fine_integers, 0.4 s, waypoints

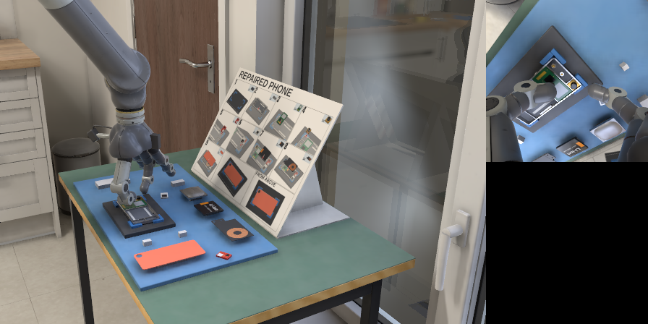R 642 47 37, 1 1 -100, 65 76 1, 41, tips 0 -26 158, 30 125 156, 0 39 166, -30 125 157. Base. Camera 408 -1069 553, 38 85 -36, 91 -40 0
64209,4657,3688,10905,29425,131,4089,0,-2557,15752,3034,12513,15647,0,3862,16566,-3034,12490,15682,0,0,0

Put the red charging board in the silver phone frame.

66560,-1833,4547,17110,26184,265,2688,0,-2606,15837,3034,12488,15698,0,2412,16016,-3034,12410,15726,9,0,2
